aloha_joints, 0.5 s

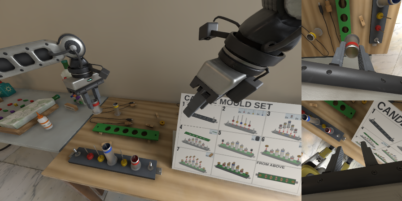R joints 126 31 -91 117 -66 75 34, 345 -17 1086, 20 27 -94, 80 -60 0, 41. L joints 115 74 -101 111 -79 99 -61, 380 347 991, 1 0 -100, -99 14 -1, 29. Torso joints 356. Base. Camera 124 27 1246, 78 25 -58, 30 -95 0
[2.006, 1.298, -1.765, 1.945, -1.384, 1.733, -1.063, 0.26, 2.191, 0.545, -1.596, 2.038, -1.148, 1.307, 0.590, 0.38, 0.356, 0.000, 0.000, 0.000]

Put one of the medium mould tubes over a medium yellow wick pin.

[2.005, 1.298, -1.766, 1.946, -1.385, 1.732, -1.062, 0.17, 2.146, 0.880, -1.656, 1.932, -1.136, 1.542, 0.151, 0.40, 0.357, 0.000, 0.000, 0.000]
